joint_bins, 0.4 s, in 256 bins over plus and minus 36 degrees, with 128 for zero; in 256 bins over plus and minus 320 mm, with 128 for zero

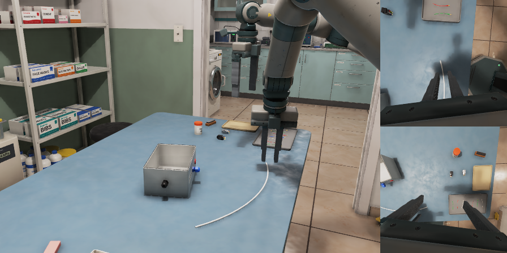R joints 116 21 -103 67 -67 97 -136, 706 -157 214, 0 0 -100, 0 -100 0, 128. L joints 135 1 -141 108 -41 33 -5, 547 -22 45, 7 -16 -98, -92 -40 0, 26. Torso joints 534. Camera 227 910 453, 53 -79 -31, -83 -55 1

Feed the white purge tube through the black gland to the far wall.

128 128 128 128 128 128 128 255 126 130 129 128 123 129 132 52 128
